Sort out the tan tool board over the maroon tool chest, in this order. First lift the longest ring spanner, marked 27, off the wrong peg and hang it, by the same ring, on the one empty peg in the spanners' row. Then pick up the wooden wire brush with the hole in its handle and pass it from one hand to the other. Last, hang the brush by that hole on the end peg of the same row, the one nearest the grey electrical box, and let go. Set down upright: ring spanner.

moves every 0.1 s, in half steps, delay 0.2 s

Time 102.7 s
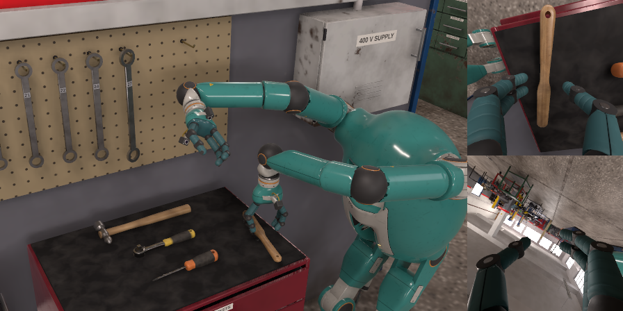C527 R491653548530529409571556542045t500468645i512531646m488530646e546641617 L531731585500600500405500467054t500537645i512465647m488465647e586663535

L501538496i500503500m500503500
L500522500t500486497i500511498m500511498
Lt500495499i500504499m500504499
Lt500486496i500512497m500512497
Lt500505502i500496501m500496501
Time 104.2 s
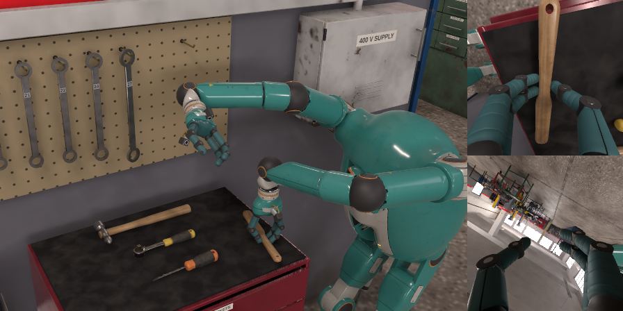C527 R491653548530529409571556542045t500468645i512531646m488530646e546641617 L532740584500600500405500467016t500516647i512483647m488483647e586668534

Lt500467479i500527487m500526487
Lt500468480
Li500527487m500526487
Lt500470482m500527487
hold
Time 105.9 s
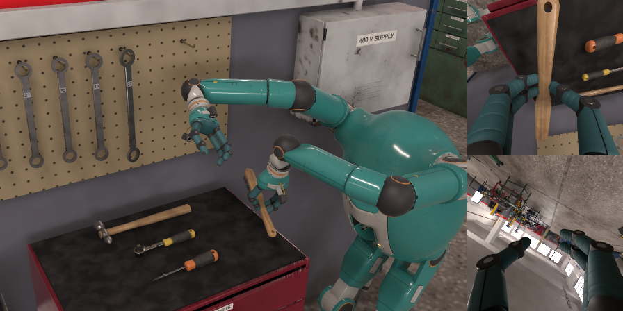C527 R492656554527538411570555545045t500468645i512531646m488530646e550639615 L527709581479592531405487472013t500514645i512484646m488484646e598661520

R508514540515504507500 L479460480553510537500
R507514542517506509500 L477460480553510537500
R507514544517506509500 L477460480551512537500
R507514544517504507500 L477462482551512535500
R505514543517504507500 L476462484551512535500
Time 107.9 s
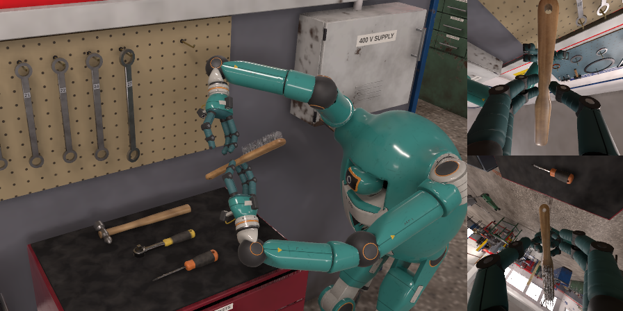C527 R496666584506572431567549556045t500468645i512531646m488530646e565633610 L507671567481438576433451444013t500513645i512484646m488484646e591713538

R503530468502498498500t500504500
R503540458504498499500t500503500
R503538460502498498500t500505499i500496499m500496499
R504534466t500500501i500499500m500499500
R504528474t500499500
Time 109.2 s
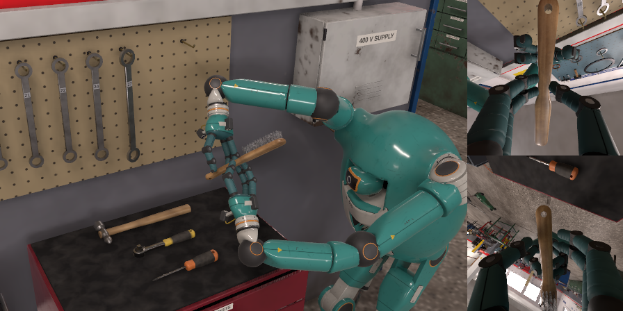C527 R497677573509573432566547559039t500471646i512527646m488527646e566640605 L507671567481439577433451444013t500513645i512484646m488484646e591713538

Rt500505500i500495500m500496500
Rt500505500i500495500m500496500
Rt500505500i500496500m500496500
Rt500505500i500495500m500496500
Rt500505500i500496500m500496500
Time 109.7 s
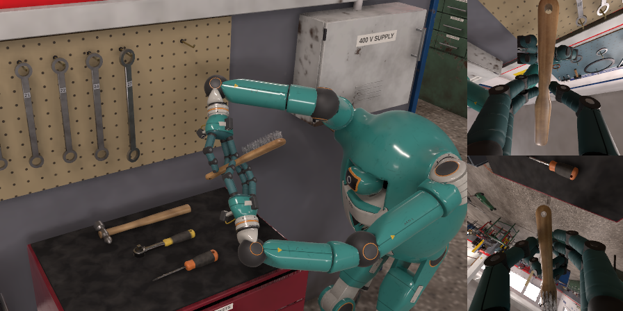C527 R497677573509573432566547559024t500479645i512520646m488521646e566640605 L507671567481439577433451444013t500514645i512484646m488484646e591713538

Rt500505500i500495500m500496500
Rt500499500i500501500m500495500
Rt500507497i500494498m500495498
Rt500520490i500484493m500486494
Rt500532483i500476489m500478490
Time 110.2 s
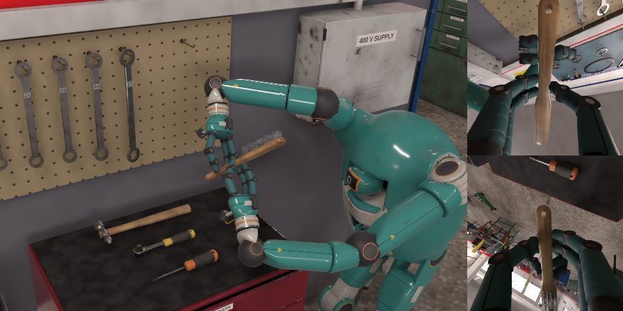C527 R497677573509573432566547559019t500481646i512518647m488517647e566640605 L507671567481439577433451444013t500514645i512484646m488484646e591713538

Rt500533481i500474488m500476489
hold
Rm500475488
hold
Rt500531482
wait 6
Lt500484493i500515494m500515494
Lt500499500i500501500m500501500
Lt500502500i500499500m500499500
Lt500502500i500497500m500497500
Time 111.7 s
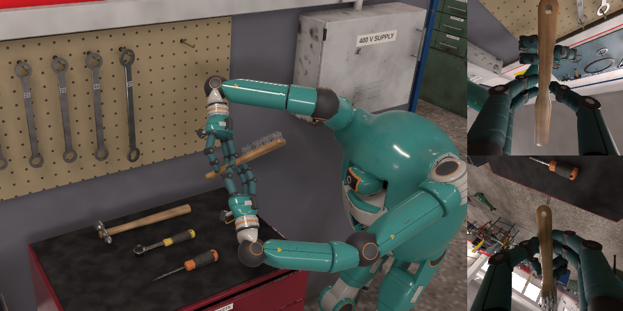C527 R497677573509573432566547559015t500484645i512517646m488516646e566640605 L507671567481439577433451444013t500514645i512484646m488484646e591713538

Lt500503500i500497500m500497500
Lt500509500i500493500m500493500
R500498500 Lt500517500i500484499m500483499
Li500488500m500486500
Lt500510500m500491500
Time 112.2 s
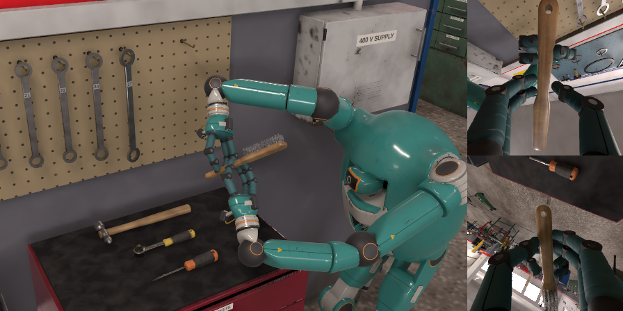C527 R497677573509573432566547559015t500485645i512517646m488517646e566640605 L507671567481439577433451444022t500519645i512479647m488479647e591713538

hold
hold
R500500500
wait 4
R498492510 L502508490
R494480525 L506522475
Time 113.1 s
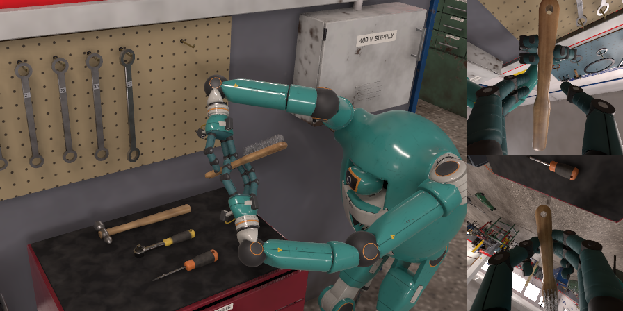C527 R497677573509573432566547559015t500485645i512517646m488517646e566640605 L507671567481439577433451444049t500534645i512468647m488467647e591713538

R477472539510500504500 L512534455
R454472547522500512500 L514546441
R431474551536500518500 L514546441
R416474553547502524500 L512536453
R417472557552506527500 L509520473
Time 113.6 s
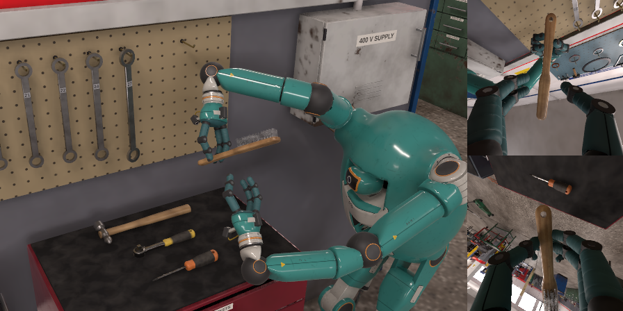C527 R490671582504580441563544564015t500485645i512517646m488517646e562638608 L509679557480439577433451444049t500534645i512468647m488467647e592712536

R427464561552510529500 L504508488
R445454564552516527500
R462446567550520527500
R483440566550522527500
R504436563550524527500
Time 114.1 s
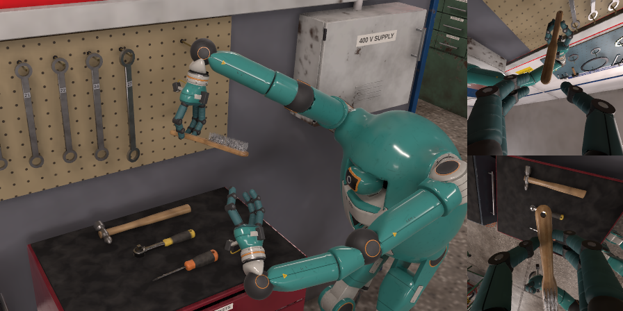C527 R470662599479597486561525575015t500485645i512517646m488517646e549639615 L511683551481439577433451444049t500534645i512468647m488467647e590709535

R523430559551526525500
R537424555549526524500
R550416553549526522500
R561408549551526523500
R558412540545524520500
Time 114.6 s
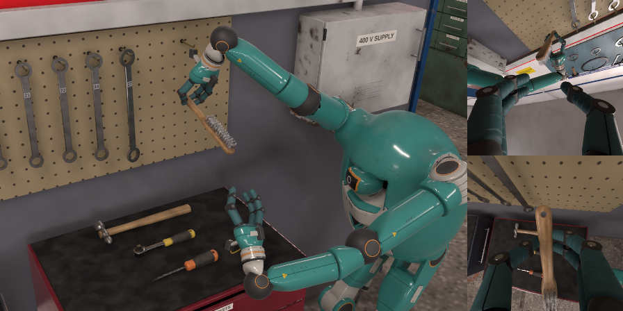C527 R473643617458584536574508567015t500485645i512517646m488517646e554640612 L511683552481439577433451444049t500534645i512468647m488467647e590709535

R547426532534520516500
R527436535523514510500
R505442543515508505500
R488452545508504503500
R481466539
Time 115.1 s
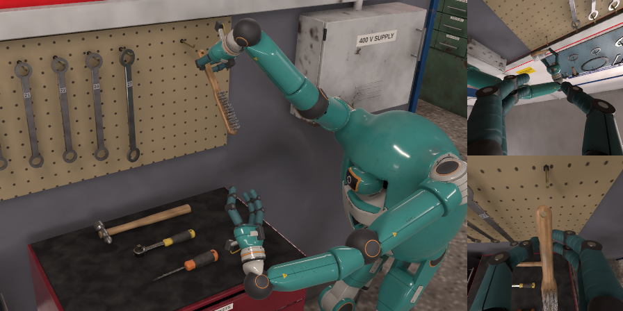C527 R484622628456560567584500555015t500485645i512517646m488517646e559641608 L511683551481439577433451444049t500534645i512468647m488467647e590709535

R486478526500500500500
R494490511
hold
Rt500530483m500474487
hold
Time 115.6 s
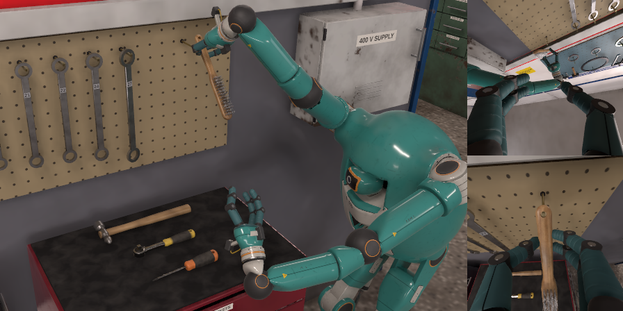C527 R481615635456558569584500554015t500485645i512517646m488517646e555635614 L511683552481439577433451444049t500534645i512468647m488467647e590709535

R498502502
R497504504
R495508505498502498500
R495508505
R495508507496500499500
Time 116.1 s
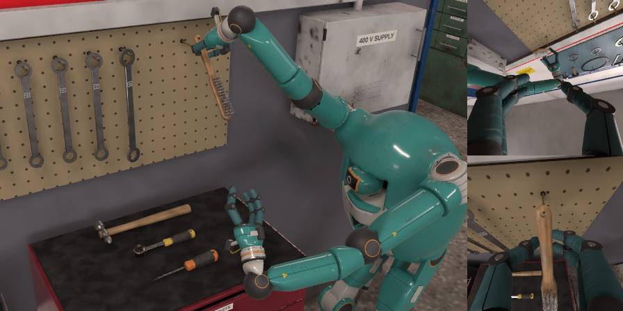C527 R481616636456558569584500554015t500485645i512517646m488517646e555636614 L511683552481439577433451444049t500534645i512468647m488467647e590709535

R497508508
R497508508
R497508506e501500496
R497508506498502498500e502498498 Le500500500
R497508506
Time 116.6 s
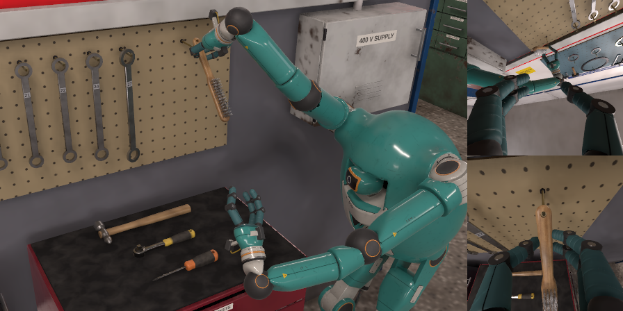C527 R480618638457560568585500553015t500485645i512517646m488517646e554637613 L511683552481439577433451444049t500534645i512468647m488467647e590709535

R497506508
R495510507
R495506507
R495506507
R497506506
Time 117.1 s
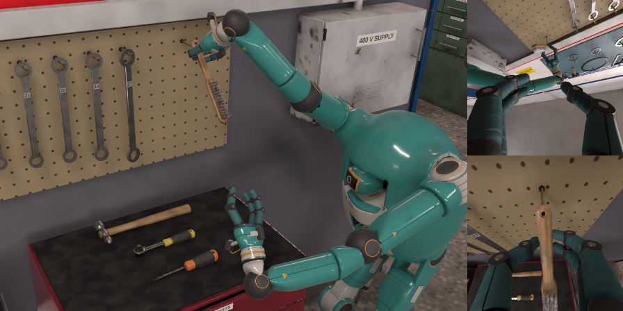C527 R479620640458560568585500553015t500485645i512517646m488517646e554638613 L511683551481439577433451444049t500534645i512468647m488467647e590709535

R499504504500500500500
hold
hold
hold
R500502502504500503500
R497506504509500506500
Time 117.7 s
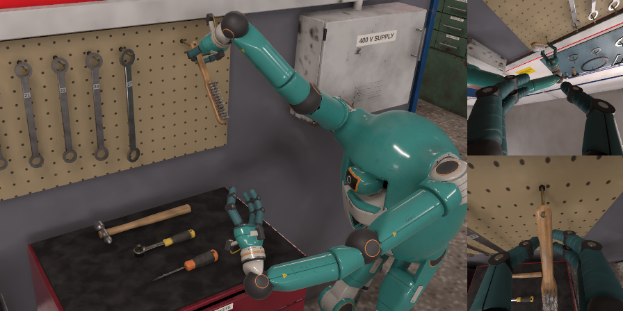C527 R478621641458560568585500553015t500485645i512517646m488517646e554639612 L511683551481439577433451444049t500534645i512468647m488467647e590709535

R497510506513500508500
R495510505516500511500
R495510505518500511500
R497508506518500511500
R497508508518500511500
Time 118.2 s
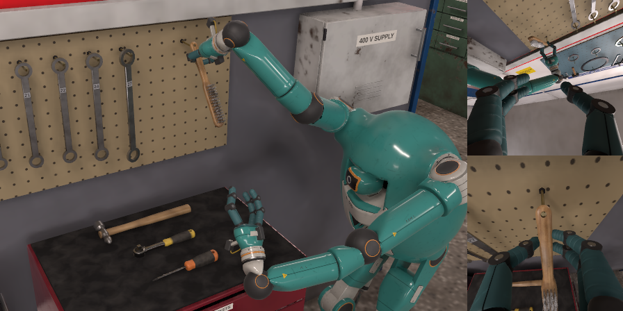C527 R477623642455553572585500553015t500485645i512517646m488517646e556646607 L511683551481439577433451444049t500534645i512468647m488467647e590709535

R497508508520500512500
R497508508518500511500
R497506508518500511500
R495506507518500513500
R494506509520500513500
